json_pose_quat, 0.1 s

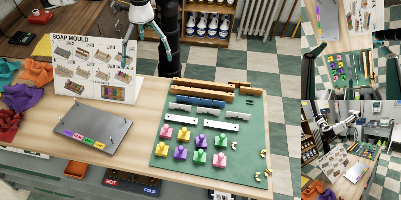R 357 -419 326, 0 0 -100, 0 100 0, 175, tips 0 -96 200, 83 48 200, -83 48 200. Base. Camera 965 -810 914, -54 35 -76, 60 79 -6
{"arm": {"position": [0.357, -0.419, 0.326], "rotation": [0.001, 0.000, -1.000, 0.000], "gripper": 0.175, "thumb": [0.000, -0.096, 0.200], "index": [0.083, 0.048, 0.200], "middle": [-0.083, 0.048, 0.200]}, "base": [0.000, 0.000, 0.000]}

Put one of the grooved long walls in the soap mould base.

{"arm": {"position": [0.356, -0.419, 0.326], "rotation": [0.000, 0.000, -1.000, 0.000]}, "base": [0.004, 0.000, 0.061]}
